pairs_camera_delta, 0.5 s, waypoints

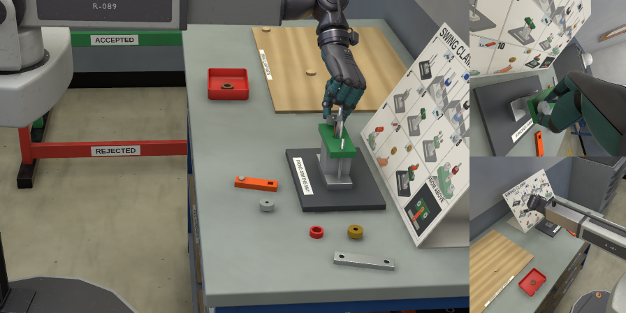R 200 -80 1494, -33 91 25, 56 40 -72, 7, tips 15 27 123, 15 66 123, 7 33 70, -8 29 65, -17 31 57. Camera 1661, 3 -86 -50

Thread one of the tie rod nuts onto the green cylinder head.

position x=-5 y=-2 z=+5 rotation rx=+7.8 ry=+6.1 rz=-8.3 grip=+8 thumb thumb_x=+0 thumb_y=-6 thumb_z=+0 index index_x=+0 index_y=+7 index_z=+0 middle middle_x=+0 middle_y=+1 middle_z=+3 ring ring_x=+0 ring_y=+0 ring_z=+2 little little_x=+0 little_y=+1 little_z=+3
